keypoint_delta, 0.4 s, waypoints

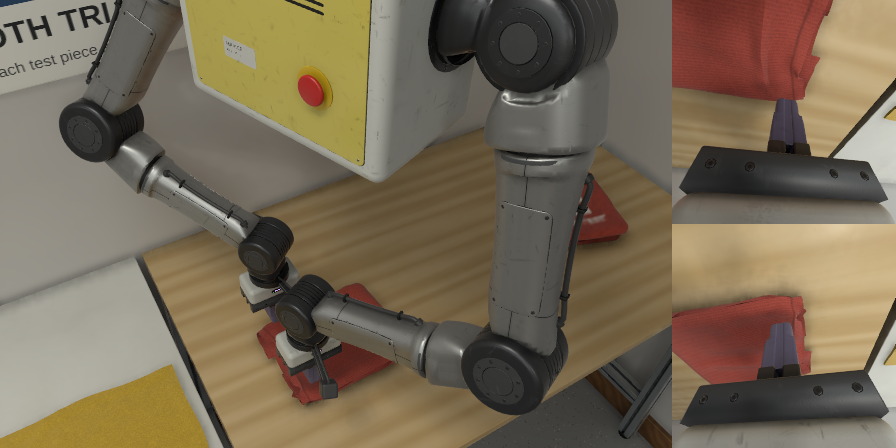R -41 919 589, 0 100 0, -86 0 -50, 0. L -113 919 716, 0 100 0, -87 0 -50, 0. Base. Camera 998, 0 70 72, 100 0 0

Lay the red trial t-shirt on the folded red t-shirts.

R502494502500500500500500500 L502494502496500498504500502 B500500500
